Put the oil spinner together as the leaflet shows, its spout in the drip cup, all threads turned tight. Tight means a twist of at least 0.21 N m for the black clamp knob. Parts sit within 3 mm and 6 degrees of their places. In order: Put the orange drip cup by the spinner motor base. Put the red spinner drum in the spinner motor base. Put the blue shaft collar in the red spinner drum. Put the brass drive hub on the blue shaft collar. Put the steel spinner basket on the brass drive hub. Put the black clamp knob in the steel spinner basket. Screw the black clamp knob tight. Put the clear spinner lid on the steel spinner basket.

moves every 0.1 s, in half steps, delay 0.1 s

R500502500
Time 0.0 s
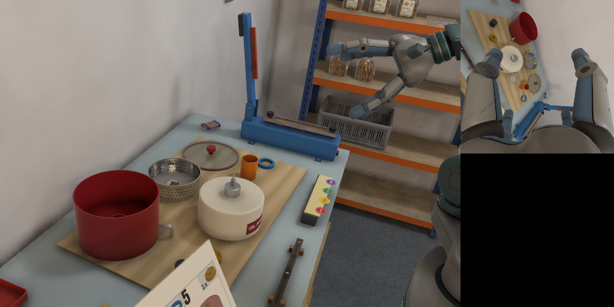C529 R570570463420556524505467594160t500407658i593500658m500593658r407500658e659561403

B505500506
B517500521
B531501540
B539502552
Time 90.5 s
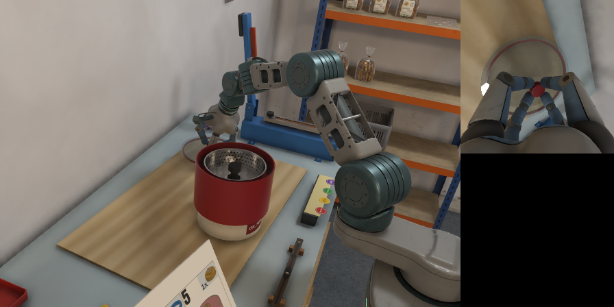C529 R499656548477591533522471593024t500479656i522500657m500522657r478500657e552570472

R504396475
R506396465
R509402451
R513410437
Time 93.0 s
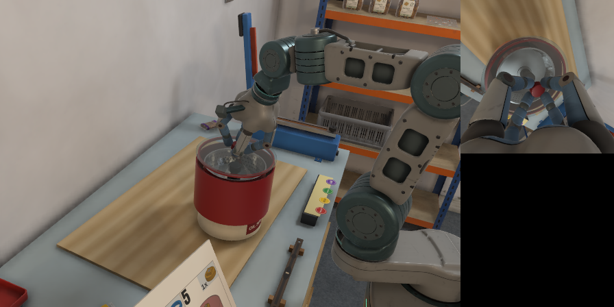C529 R514614467477591534522471593024t500479656i522500657m500522657r478500657e586546401

R500512503500500497500
R500514500
R500514500
R500514500t500511495m500478488r523501488
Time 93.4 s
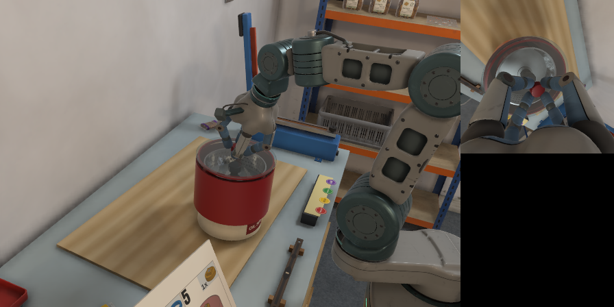C529 R514616467478592534522471593024t500479656i522500657m500522657r478500657e585546402

R501512501
R500514500
R500514500
R500510500
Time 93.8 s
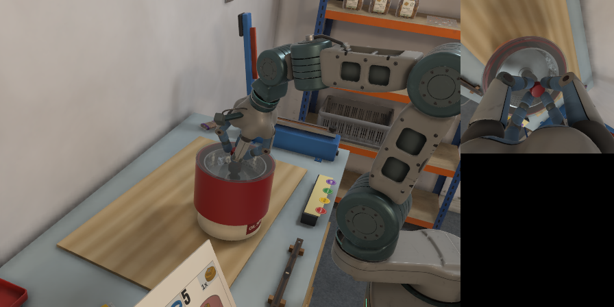C529 R514618467478592534522471593024t500479656i522500657m500522657r478500657e584546402

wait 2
Rt500506497i487500494m500487494r513500494
Rt500501500i499500500m500499500r501500500
R500506500500500500500t500498500i502500500m500502500r498500500
R500502500t500496500i504500500m500504500r496500500
R500484500t500490500i510500499m500509499r490500499
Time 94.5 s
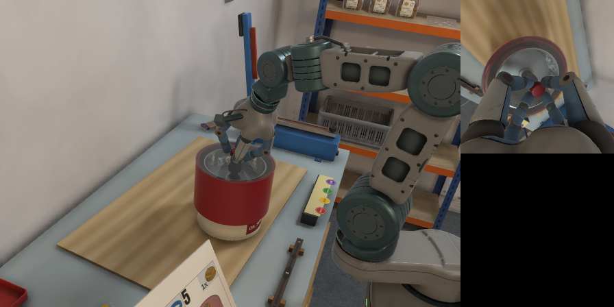C529 R514618467478591534522471593027t500478656i524500658m500524657r477500658e585546402

R501462499501500501500t500477501i523500500m500522500r477500500
R509436495508500506500t500475501i526500500m500525500r474500500
R516420491515500511500i519500500r481500500
R522416485519500512500t500492500i509500500m500509500
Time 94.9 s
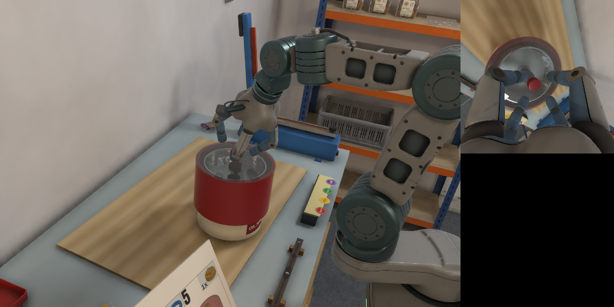C529 R515611467476590536522469592067t500456657i543500658m500543657r457500658e587546400

R526422484521500511500
R525440486517500509500
R520458490510500505500
R510480496
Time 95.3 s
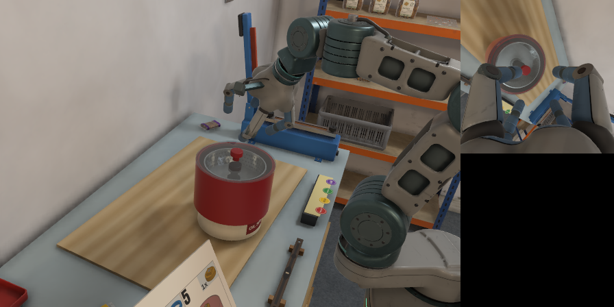C529 R520594464469582547525459588084t500449657i552500658m500551657r448500657e597549391

hold
R499502501500502500500
hold
hold
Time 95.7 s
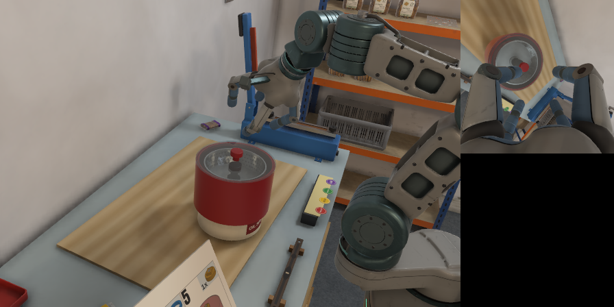C529 R521591463468581549525458587084t500449657i552500658m500551657r448500657e598550390

R500504500
hold
hold
hold
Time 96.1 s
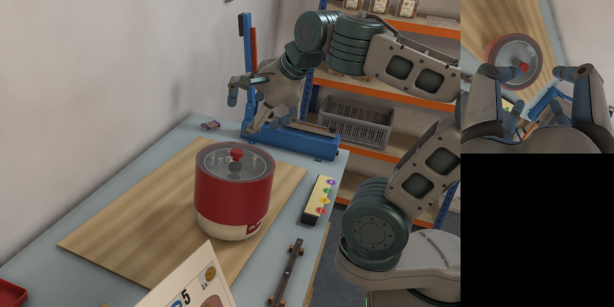C529 R521591463468581549526458587084t500449657i552500658m500551657r448500657e598550390

hold
hold
hold
hold
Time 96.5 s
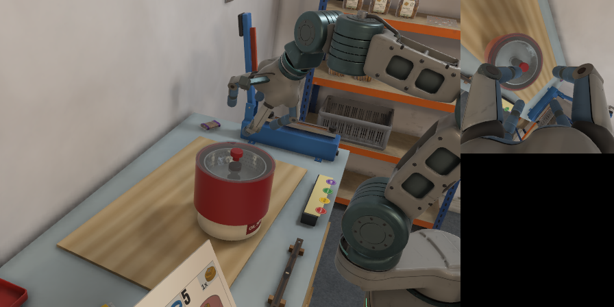C529 R521591463468581549526458587084t500449657i552500658m500551657r448500657e598550390

done
